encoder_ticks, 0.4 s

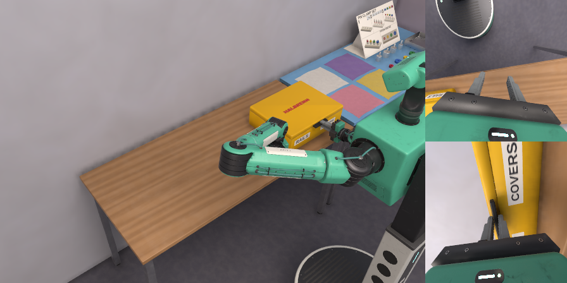R joints 46 55 -102 110 -51 -69 32, 566 -277 114, 99 3 -11, -11 0 -99, 11. L joints 110 57 -123 132 87 -70 52, 423 250 255, 0 0 -100, 35 94 0, 51. Torso joints 757. Base. Camera -413 1201 1519, 59 -45 -67, -61 -79 -1
2577,2676,889,3296,1463,1258,2414,11,3304,2697,644,3546,3041,1247,2637,51,757,0,0,2048

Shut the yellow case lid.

2573,2672,889,3288,1465,1261,2419,9,3303,2695,645,3543,3043,1247,2635,51,756,0,0,2048
